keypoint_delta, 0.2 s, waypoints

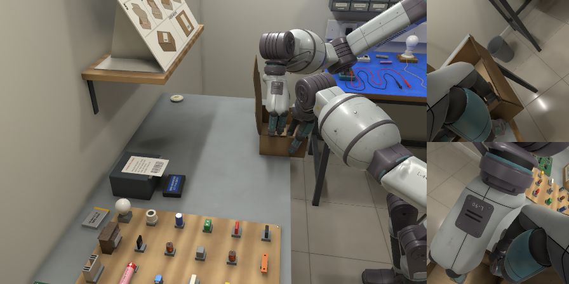R 195 569 948, 4 98 21, -17 21 -96, 0, tips 20 50 153, 30 64 155, 6 66 154. L 246 629 927, -26 96 -12, -16 -17 -97, 5, tips 22 -48 151, 30 -74 154, 6 -73 153. Base. Camera 1467, -1 55 84, 100 1 0

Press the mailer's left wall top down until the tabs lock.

R500512500t501502499i500498499m500499500 L500500500501502505499500495t501487496i500509497m500504498
